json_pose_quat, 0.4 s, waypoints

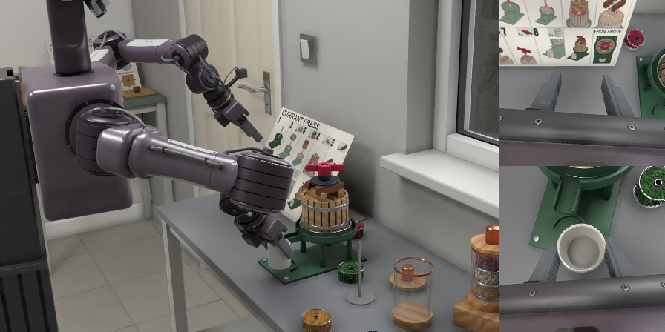R 454 -69 77, 54 25 -81, 43 -90 1, 51. L 514 241 265, 62 1 -79, 3 -100 0, 50. Base. Camera -62 -1411 769, 30 90 -32, 94 -34 -5
{"right": {"position": [0.454, -0.069, 0.077], "rotation": [0.065, -0.927, -0.209, -0.303], "gripper": 0.051}, "left": {"position": [0.514, 0.241, 0.265], "rotation": [0.002, -0.946, -0.013, -0.325], "gripper": 0.050}, "base": [0.000, 0.000, 0.000]}

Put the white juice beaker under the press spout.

{"right": {"position": [0.435, -0.038, 0.065], "rotation": [0.081, -0.917, -0.249, -0.300], "gripper": 0.041}}
